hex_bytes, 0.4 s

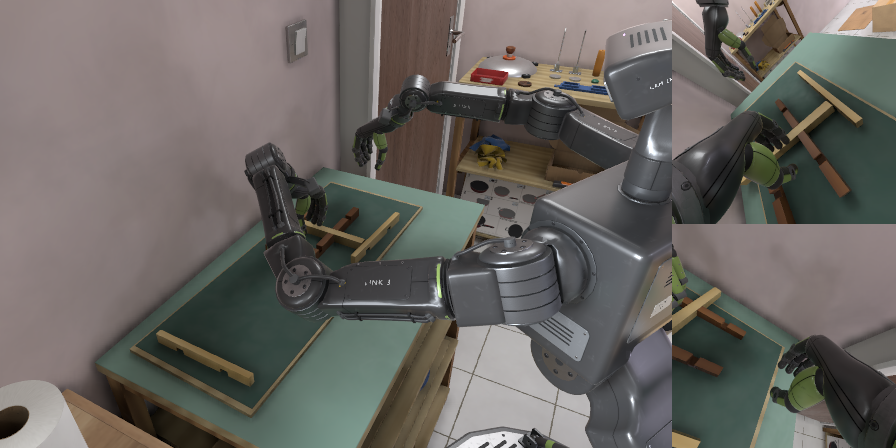R 80 585 1154, 0 100 -2, -82 1 57, 30, tips 16 25 124, 21 70 125, 4 70 125, -12 70 122, -27 72 110. L -65 638 953, 0 100 0, -61 0 -79, 33, tips 15 -23 124, 20 -71 126, 4 -71 125, -12 -71 121, -27 -72 110. Base. Camera 703, -1 56 83, 100 1 0

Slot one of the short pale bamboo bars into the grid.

80A8017FE800800800AFD800800800800800800800800800800800800800800800936D558007EE7F57D1A80800800800800800800800800800800800800800800800800800800
